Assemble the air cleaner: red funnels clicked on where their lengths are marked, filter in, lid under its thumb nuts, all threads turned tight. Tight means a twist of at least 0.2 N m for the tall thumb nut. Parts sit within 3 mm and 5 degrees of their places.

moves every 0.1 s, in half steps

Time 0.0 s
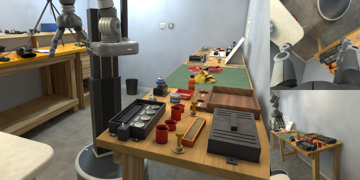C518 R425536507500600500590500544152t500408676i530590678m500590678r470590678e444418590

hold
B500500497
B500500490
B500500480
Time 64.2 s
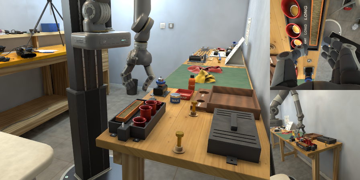C518 R501575498492600503407492535049t500463676i530536678m500536678r470536678e500412527

hold
R513500493t500502500i500498500m500499500r500498500
R530502482t500506500i500495500m500496500r500495500
R551504467r500495500
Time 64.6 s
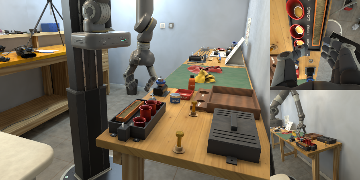C518 R506575495492600503407492535044t500466676i530533678m500534678r470533678e501413528

R573504454500502500500i500495500m500496500r500495500
R589506445m500496500
R600508439499502499500t500504499i500499500m500499500
R604508435t500501500i500499500m500498500
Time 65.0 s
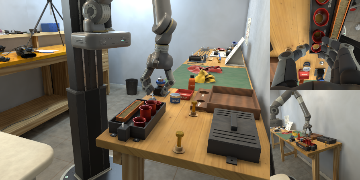C518 R526576483492600503407492536037t500470676i530530678m500530678r470529678e511421528

R604506435500500497500
R603506437500502497500e534548478
R600506436
R601506435
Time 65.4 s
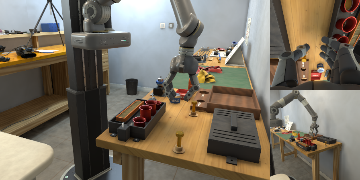C518 R549578469492600503408492537036t500470676i530529678m500529678r470529678e521433524

R603508437497502497500
R603510437
R603508437499502496500
R596508441
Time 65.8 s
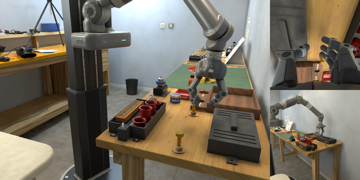C518 R572580455493600503408493539036t500470676i530529678m500529678r470529678e529450518

R589510445
R579510449
R569510456e499578453
R559510460499502496500
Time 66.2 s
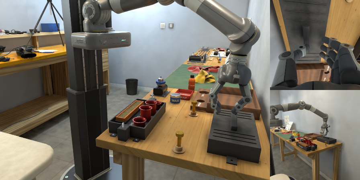C518 R589582445493600503408493539036t500470676i530529678m500529678r470529678e532470509

R541512471
R527514482
R514512492
R503510497
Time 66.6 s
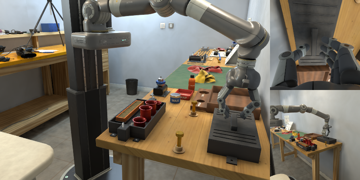C518 R594585441494600502408494539036t500470676i530529678m500529678r470529678e531482504

R499506499
R500504500
hold
hold
hold
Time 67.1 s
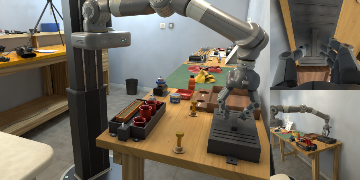C518 R594586441495600502408494539036t500470676i530529678m500529678r470529678e531482504

hold
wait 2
R500500503
hold
hold
